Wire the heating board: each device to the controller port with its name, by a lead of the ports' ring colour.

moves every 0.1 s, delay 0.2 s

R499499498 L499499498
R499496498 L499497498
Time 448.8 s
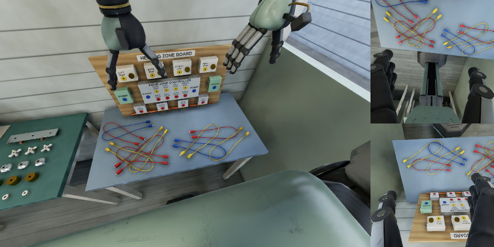C554 R550549342501600500403500476126t500425645i523574647m500574647r477574647e593480279 L464554332500600501597500525126t500576645i523426647m500426647r477426647e423479264

R499489498e498491502 L499490498e501492501
R499481498e498482502 L499481498e501483501
R499476498e497477501 L499475498e502478501
R499475498e496477501 L499475498e503479500
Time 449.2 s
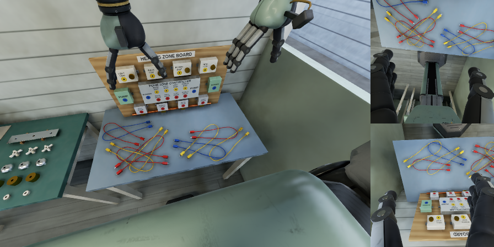C554 R550548342500600500403500476126t500425645i523574647m500574647r477574647e592481279 L464553332500600500597500525126t500576645i523426647m500426647r477426647e424480264

R499476499e497478502 L499477499e502479501
R499481499e500480503 L499482499e500481503
R499489499e503486504 L499489499e497486505
Le498495504
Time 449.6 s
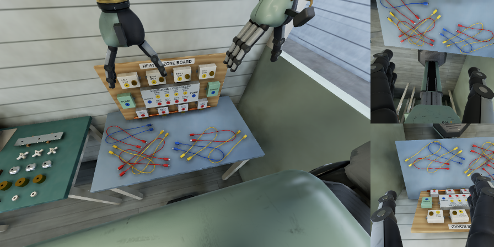C554 R550548342500600500403500476126t500425645i523574647m500574647r477574647e592479279 L464553332500600501597500525126t500576645i523426647m500426647r477426647e424479264

hold
hold
hold
hold
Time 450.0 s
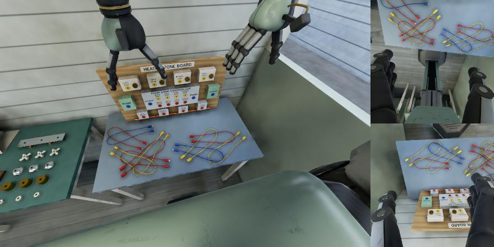C554 R550549342500600500403500476126t500425645i523574647m500574647r477574647e593480279 L464554332500600500597500525126t500576645i523426647m500426647r477426647e423479264

B503499500
B512495498
B524489496
B535483495
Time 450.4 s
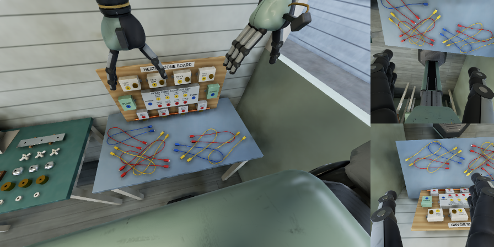C554 R550549342500600500403500476126t500425645i523574647m500574647r477574647e593480279 L464554332500600501597500525126t500576645i523426647m500426647r477426647e423480265

B542480494
R503502506 B545478494
B545479494
B538482495
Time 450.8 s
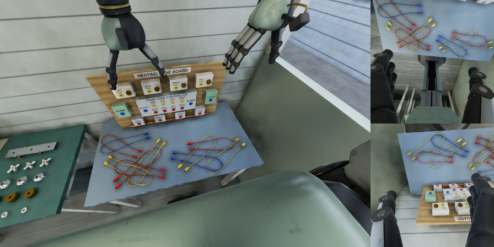C554 R550549343501600499403500476126t500425645i523574647m500574647r477574647e592480279 L464555332500600500597500525126t500576645i523426647m500426647r477426647e424480265

B529486495
B518491497
hold
hold
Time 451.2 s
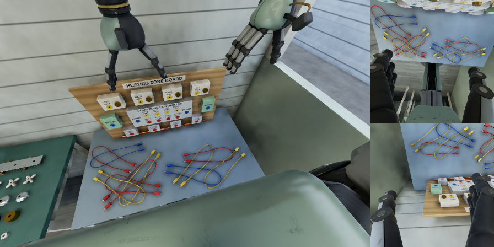C554 R550549341500600499403500476126t500425645i523574647m500574647r477574647e592479276 L464554330500600500597500525126t500576645i523426647m500426647r477426647e422479261

hold
hold
hold
hold
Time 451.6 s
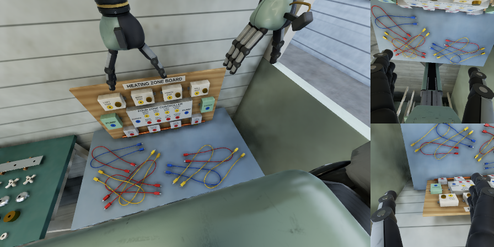C554 R550549342501600500403501476126t500425645i523574647m500574647r477574647e593480280 L464554331500600501597500525126t500576645i523426647m500426647r477426647e423479265

hold
hold
L499498495
hold
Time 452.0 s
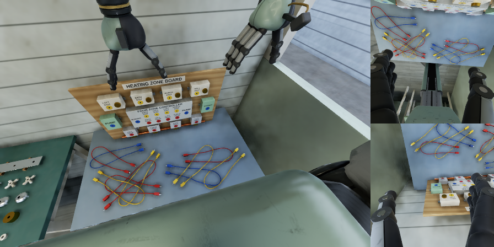C554 R550549342500600499403500476126t500425645i523574647m500574647r477574647e592480278 L464554332500600500597500525126t500576645i523426647m500426647r477426647e423479264

R499499498i500501500r500501500
Ri500507497r500507497
Ri500516492r500516492
Ri500518490r500518490
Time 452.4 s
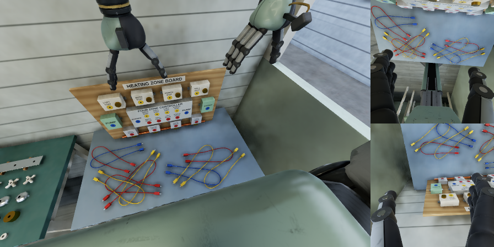C554 R551549342500600500403500476126t500425645i523575647m500574647r477575647e593480279 L464554332500600501597500525126t500576645i523426647m500426647r477426647e423479265

Ri500520487r500520487
Ri500514490r500514490
Ri500510492r500510492
hold
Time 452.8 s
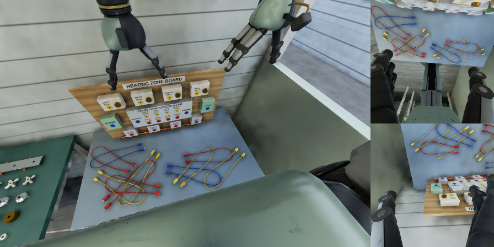C554 R551549342500600500403500476126t500424645i523598633m500574647r477598633e593480279 L464554332500600500597500525126t500576645i523426647m500426647r477426647e423479264

hold
Li500499500r500499500
Li500494497r500494497
Li500484492r500484492
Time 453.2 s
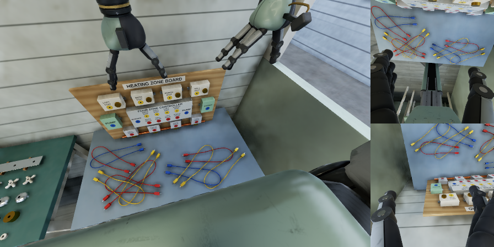C554 R550549342500600500403500476126t500424645i523602629m500574647r477603629e593480279 L464554332500600501597500525126t500576645i523426647m500426647r477426647e423479264

Li500480488r500480488
Li500482489r500482489
Li500487491r500487491
Li500491493r500491493
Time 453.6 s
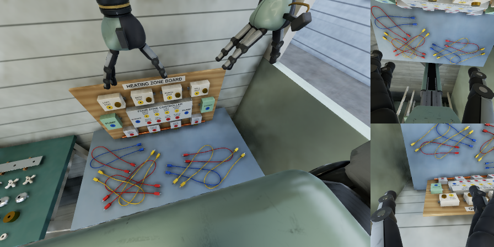C554 R551549342500600500403500476126t500424645i523603629m500574647r477603629e593480279 L464554332500600500597500525126t500576645i523409638m500426647r477409638e423479264

hold
hold
hold
R500500498
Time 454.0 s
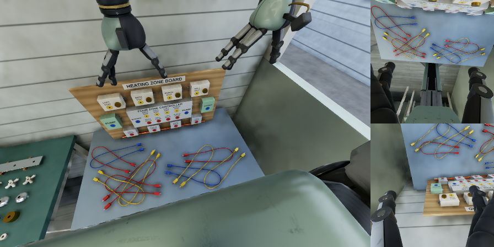C554 R551549342500600500403500476126t500424645i523603629m500574647r477603629e593480279 L464554332500600500597500525126t500576645i523398630m500426647r477398630e423479264

R501501499500498500500
R503504499500496501500
R505506499500495502500
R507508499499493502500
R508510500499491502500
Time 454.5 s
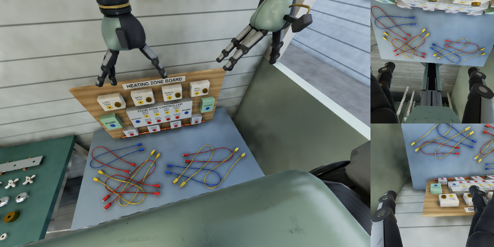C554 R551550343500600499404500473126t500424645i523603629m500574647r477603629e594480279 L464554332500600500597500525126t500576645i523398629m500426647r477398629e423479264

R509513500500490503500
R510516499500488503500e513508499
R510519497499486504500e513508499
R511521496499484505500e516511500
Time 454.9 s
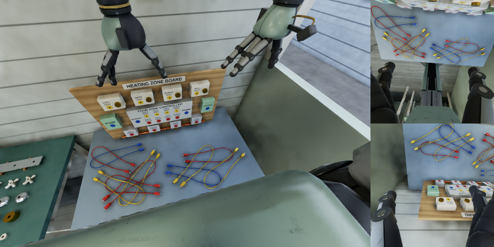C554 R555555343496600498408496461126t500424645i523603629m500574647r477603629e599483279 L464554332500600500597500525126t500576645i523398629m500426647r477398629e423479264

R510524496500483506500e519515500
R509528495500481507500e520517500
R508531493501480508500e521519500
R505534491501478510500e524522500
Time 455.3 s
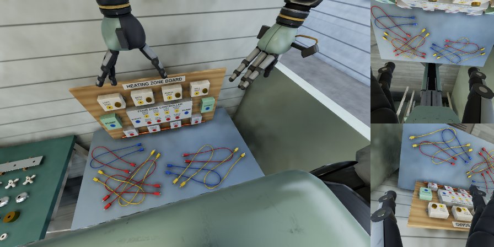C554 R560566342488599495422488438126t500424645i523603629m500574647r477603629e608490278 L464554332500600500597500525126t500576645i523398629m500426647r477398629e423479264

R501538488502477512500e524525500
R496542486502478515500e525528499
R491543483502480517500e525531498
R486541482502485518500e522531498
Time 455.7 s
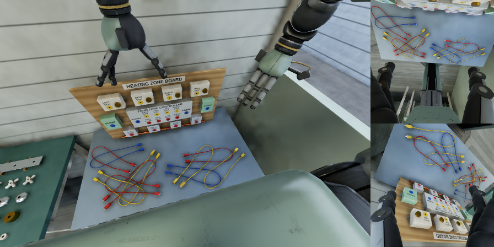C554 R562583338474596490450478416126t500424645i523603629m500574647r477603629e619501277 L464554332500600500597500525126t500576645i523398629m500426647r477398629e423480264

R482537482501492518500e519530497
R479531482498499517500e516527497
R478527483494506517500e513524498
R479523485490512516500e512521497
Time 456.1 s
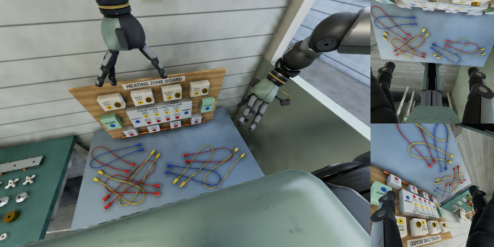C554 R555600331452586485473469409126t500424645i523603629m500574647r477603629e628514276 L464554332500600500597500525126t500576645i523398629m500426647r477398629e423479264

R481518487488516515500e508518497
R482515488485518515500e509519496
R482512487483519516500e508519496
R482509487482519516500e508519496
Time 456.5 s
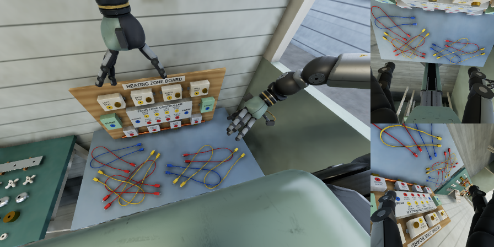C554 R545610325430570484467448421126t500424645i523603629m500574647r477603629e632522274 L464554332500600500597500525126t500576645i523398629m500426647r477398629e423479264

R483506487481519516500e507519496
R483504487479519517500e507521496
R485501487478519518500e507522495
R487498488477518519500e507522495
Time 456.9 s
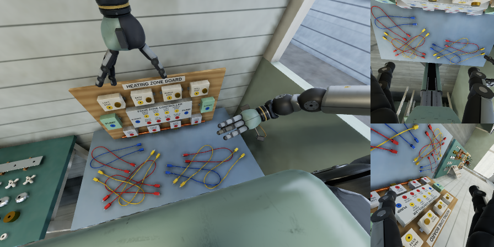C554 R538613320412547490463421450126t500424645i523603629m500574647r477603629e635530272 L464554332500600500597500525126t500576645i523398629m500426647r477398629e423480264

R490496489477517519500
R493494490476517519500
R496492491476516520500
R499492491475515520500e504523496
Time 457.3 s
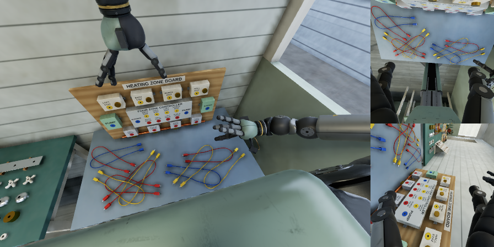C554 R532612316402519505480402491126t500424645i523603629m500574647r477603629e637538271 L464554332500600500597500525126t500576645i523398629m500426647r477398629e423480265

R503491491475515521500e504522493
R506491492476514521500e503523497
R508494492476514521500e501523500
R504504494478513518500e501529501
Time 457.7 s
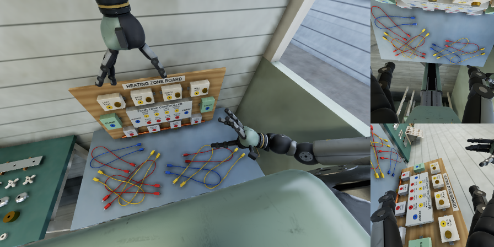C554 R533608313403495525512405529126t500424645i523603629m500574647r477603629e639547269 L464554332500600500597500525126t500576645i523398629m500426647r477398629e423480265

R484524496488508507500
R461542498504499491500
R452546500516492481500
R454542501522488478500
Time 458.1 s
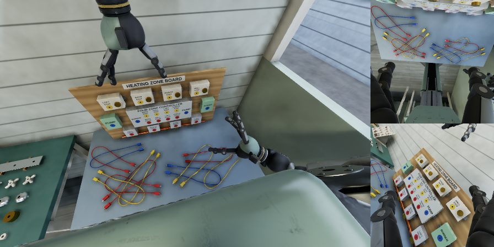C554 R530614312410487541533418546126t500424645i523603629m500574647r477603629e637562272 L464554332500600501597500525126t500576645i523398629m500426647r477398629e423479265

R460538500524487478500
R466535499526486478500
R470532500526485479500
R474530501526484480500e488517515
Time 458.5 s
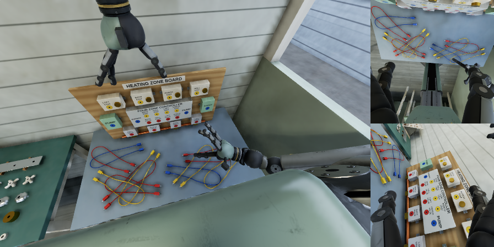C554 R511633311403505523499402519126t500424645i523603629m500574647r477603629e633575278 L464554332500600500597500525126t500576645i523398629m500426647r477398629e423479264

R478527502526484481500e488517512
R482525503526483483500e487516514
R486523505526483484500e486514515
R489520505525482485500e486513515
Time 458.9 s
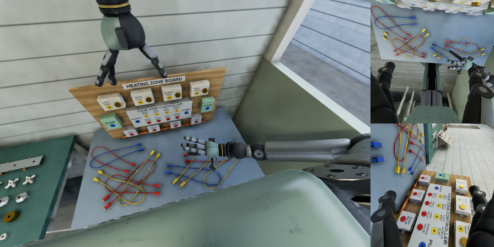C554 R501647312404527506472407476126t500424645i523603629m500574647r477603629e627583285 L464554332500600500597500525126t500576645i523398629m500426647r477398629e423480264

R491517505524482486500e486513514
R494515506523482488500e486513513
R496512507521482489500e485511513
R498510507520483489500e485510513
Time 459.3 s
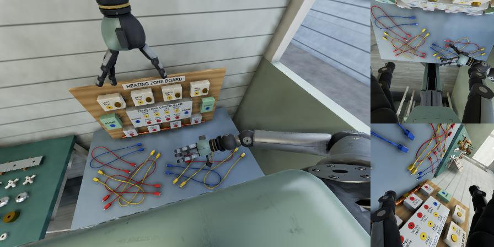C554 R497655314411545496466427440126t500424645i523603629m500574647r477603629e623587289 L464554332500600500597500525126t500576645i523398629m500426647r477398629e423479264

R500509508520483490500e486509512
R502507507518483491500e486508512
R502504508516483491500e486508511
R503503507514484492500e486507511
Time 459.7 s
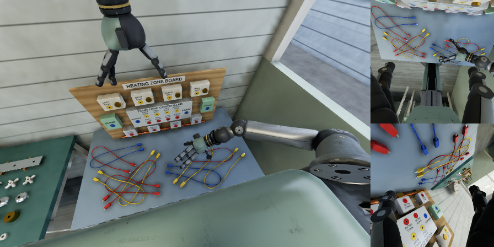C554 R497661318422562489480458412126t500424645i523603629m500574647r477603629e616592295 L464554332500600500597500525126t500576645i523398629m500426647r477398629e423479264

R504503507513485493500e487506510
R504502506512486494500e488505509
R504500506511487494500e489505508
R504500505509488495500e490504507
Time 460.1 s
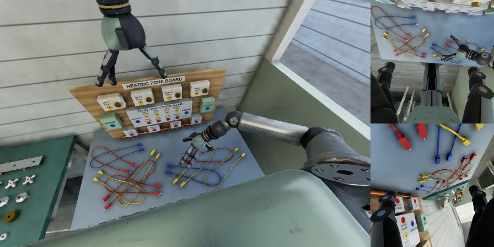C554 R499663322432572485499479402126t500424645i523603629m500574647r477603629e611594299 L464554332500600500597500525126t500576645i523398629m500426647r477398629e423479264

R503499504508489496500e491503507
R503499503507491496500e492503506
R503499503506493496500
R502498502504494497500e494502504
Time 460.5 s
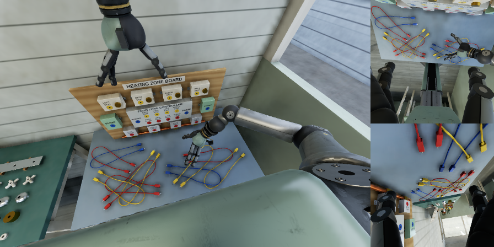C554 R501663324440578484515492402126t500424645i523603629m500574647r477603629e608596301 L464554332500600500597500525126t500576645i523398629m500426647r477398629e423480264

R502499501503495498500
R501499500502497499500
hold
hold
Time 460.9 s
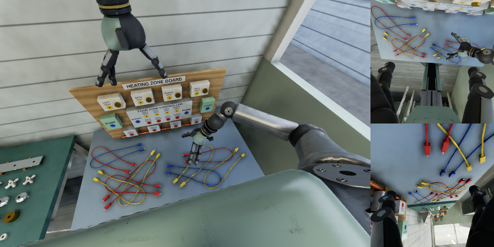C554 R502663325444581484523496403126t500424645i523603629m500574647r477603629e606596302 L464554332500600500597500525126t500576645i523398629m500426647r477398629e423479264

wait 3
R499499498
hold
hold
R499506499501499500500t500501500 L495502504498500500500t500499500m500501500
R499516499t500504500m500496500 L489508508495501499500t500496500m500504500
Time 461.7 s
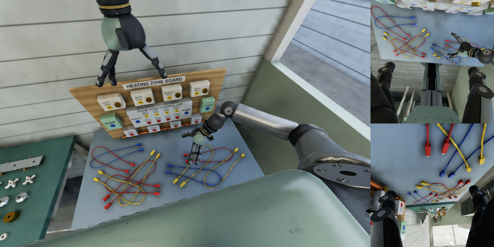C554 R502663325444582484524497403126t500424645i523603629m500574647r477603629e606596302 L464554332500600500597500525126t500576645i523398629m500426647r477398629e423479264

R499530499t500507500m500493500 L480522504490502499500t500493500m500508500
R499538500t500510500m500490500 L470535496486503499500t500491500m500510500
R499533499t500511500m500490500 L464544486485503499500t500489500m500510500
R499520499t500509500m500490500 L463546477486502499500t500491500m500510500
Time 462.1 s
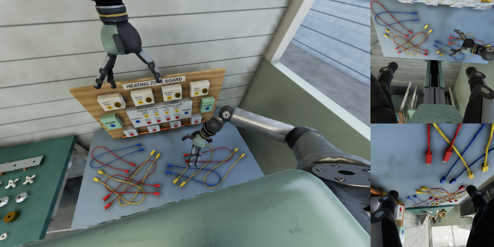C554 R502673325444581483525497403120t500430645i523603629m500568647r477603629e605599302 L458561334501599489597502523120t500570645i523398629m500433647r477398629e425482268

R499510498t500507499m500489499 L463547470487502499500t500492500m500510500
R500503498t500506499m500489499 L465547467488502499500t500494500m500511500
Rt500506500m500489500 L467546468489502500500t500494499m500511500
Rt500507500m500490500 L467547468489502500500t500493499m500511500
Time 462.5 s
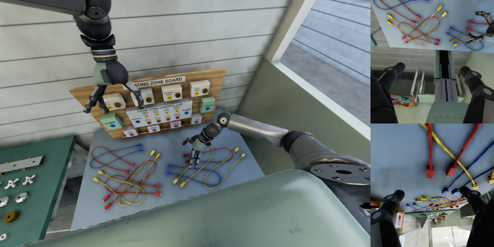C554 R502681325445582484525498403094t500441645i523603629m500553646r477603629e603603300 L441584322502594467598504518094t500559646i523398629m500447647r477398629e414491275

Rt500508500m500489500 L467548467490502500500t500493499m500511500
Rt500509500m500489500 L468546466491502500500t500492500m500512500e473531510
Rt500509499m500488500 L468546464491502500500t500491500m500512500
Rt500509499m500488500 L468546464492501500500t500491500m500512500
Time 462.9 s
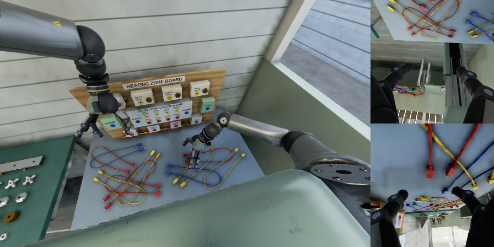C554 R502681325445582484525498403074t500449645i523603629m500540646r477603629e603602300 L426605308501588452599507515073t500551645i523398629m500460647r477398629e402502279

Rt500509500m500488500 L468546464493501500500t500491500m500512500e474535506
Rt500509500m500488500 L469546463494501500500t500491500m500512500e474537504
Rt500509500m500495500 L469546463496501500500t500491500m500506500e469540497
Rt500510500m500495500 L469545463t500490500m500505500e468537490
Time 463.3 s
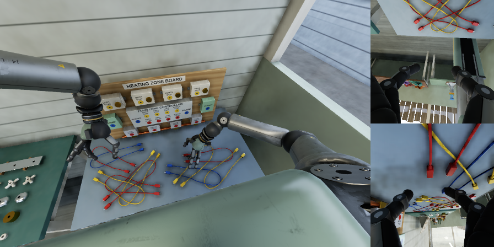C554 R502681325445582484525498403053t500457645i523603629m500528646r477603629e603602300 L414623294501582443599508512052t500543645i523398629m500473647r477398629e393512280

Rt500511500m500497500 L471542464t500489500e470535486
Rt500512500m500497500 L474537467t500488500e474533485
Rm500499500 L482526477t500494500m500502500e484523490
Rt500509498i500498502m500484495r500498502 L490516486t500490497i500502502m500517494r500502502e493513496
